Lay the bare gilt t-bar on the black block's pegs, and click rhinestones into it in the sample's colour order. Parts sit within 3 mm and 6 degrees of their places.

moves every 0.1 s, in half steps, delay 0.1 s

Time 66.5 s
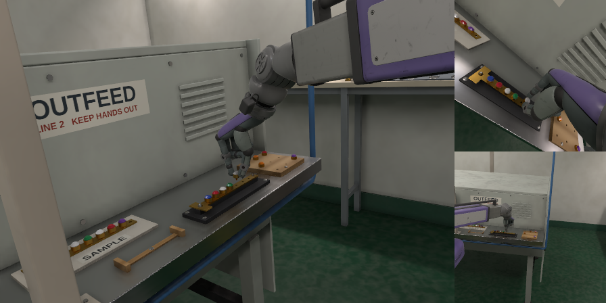C516 R498563421504600498421504561000t516537622i515565623m506535584r492530575l482532568e531508385

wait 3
R499504498498500499500
R497508495497500497500
R497510497
R499508498
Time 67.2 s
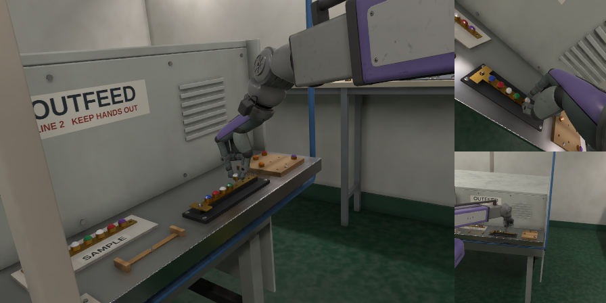C516 R498565420505600496421506561000t516537622i515565623m506535584r492530575l482532568e530509386

R500506500
R502504501
R502506499
R501506498
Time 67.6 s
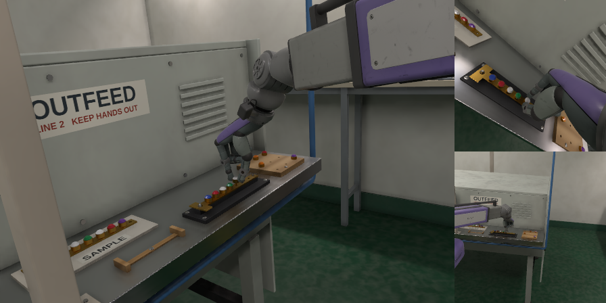C516 R498566420505600496421506561000t516537622i515565623m506535584r492530575l482532568e530510386

R501504498
hold
hold
Rt499503499
